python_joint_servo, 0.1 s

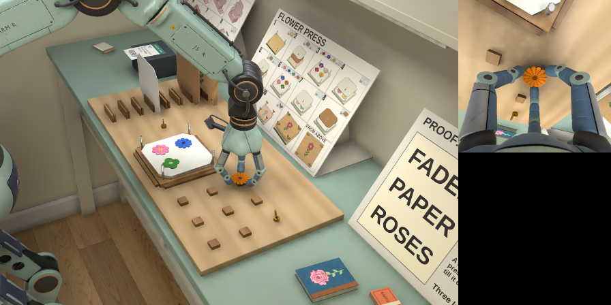R joints 18 51 75 4 48 -25, 564 -188 840, 0 1 -100, 100 8 0, 40, tips 0 -28 147, 25 14 146, -24 14 147. Torso joints 283. Base. Camera 161 -1090 1632, 31 75 -59, 93 -36 3
arm.servo_j([0.313, 0.884, 1.305, 0.065, 0.831, -0.430])
arm.gripper.move(0.040)
arm.move_thumb(0.000, -0.028, 0.147)
arm.move_index(0.025, 0.014, 0.146)
arm.move_middle(-0.024, 0.014, 0.147)
torso.move(0.283)
base.move(0.000, 0.000, 0.000)

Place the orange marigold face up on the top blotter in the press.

arm.servo_j([0.305, 0.821, 1.345, 0.059, 0.858, -0.390])
arm.gripper.move(0.025)
arm.move_thumb(0.000, -0.026, 0.146)
arm.move_index(0.021, 0.012, 0.145)
arm.move_middle(-0.021, 0.012, 0.145)
